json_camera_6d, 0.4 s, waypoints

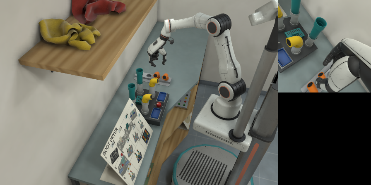R 143 -210 1782, 26 71 65, -96 25 12, 27, tips 22 33 176, 21 101 178, 9 62 105, -14 57 94, -30 56 84. Base. Camera 1283, -2 -74 -67
{"arm": {"position": [0.143, -0.210, 1.782], "rotation": [0.075, 0.660, -0.747, -0.962, 0.246, 0.120], "gripper": 0.027, "thumb": [0.022, 0.033, 0.176], "index": [0.021, 0.101, 0.178], "middle": [0.009, 0.062, 0.105], "ring": [-0.014, 0.057, 0.094], "little": [-0.030, 0.056, 0.084]}, "base": [0.000, 0.000, 0.000]}

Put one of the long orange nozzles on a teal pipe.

{"arm": {"position": [0.140, -0.230, 1.878], "rotation": [-0.231, 0.662, -0.713, -0.940, 0.039, 0.340], "gripper": 0.027, "thumb": [0.021, 0.033, 0.176], "index": [0.021, 0.099, 0.178], "middle": [0.009, 0.062, 0.105], "ring": [-0.014, 0.057, 0.094], "little": [-0.030, 0.056, 0.084]}, "base": [0.000, 0.000, 0.000]}
